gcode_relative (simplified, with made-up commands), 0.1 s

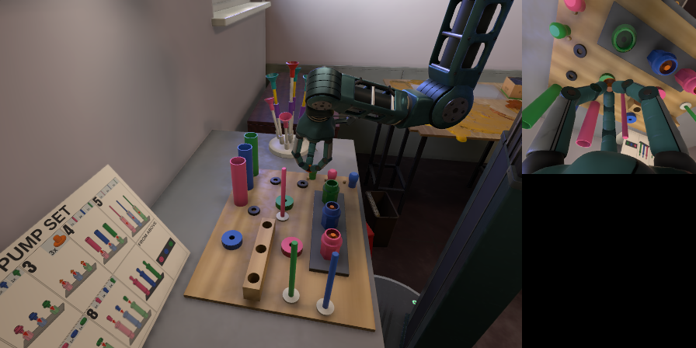R 325 89 150, 9 -3 -100, -31 95 -6, 6, tips 0 -12 153, 12 7 152, -7 4 152. Base. Camera 99 685 549, 44 -70 -56, -85 -52 -2

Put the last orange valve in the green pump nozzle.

G91 G1 X-14.3 Y-8.3 Z-5.9 A-0.2 B2.3 C0.4 S0.0
M100 (thumb) 0.0 0.8 -0.9
M100 (index) -1.4 -0.4 -0.9
